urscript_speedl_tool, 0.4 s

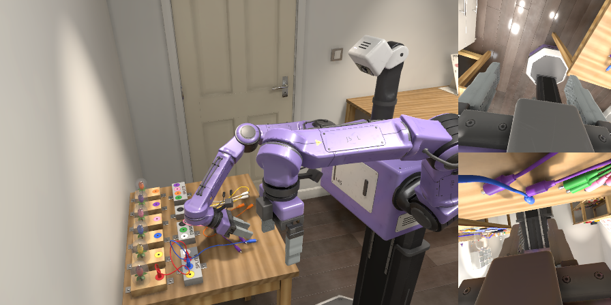R 19 821 938, 81 57 15, -18 0 98, 36. L 78 500 534, 0 100 0, -36 0 93, 94. Base. Camera 882, -3 47 88, 100 6 0

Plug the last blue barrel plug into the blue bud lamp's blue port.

speedl(in_tool([0.004, 0.000, 0.004, 0.00, 0.00, 0.00]), a=5) # right
rq_move(157) # right
speedl(in_tool([0.000, 0.000, 0.000, 0.00, 0.00, 0.00]), a=5) # left
rq_move(0) # left
set_base([0.000, 0.000, 0.000])
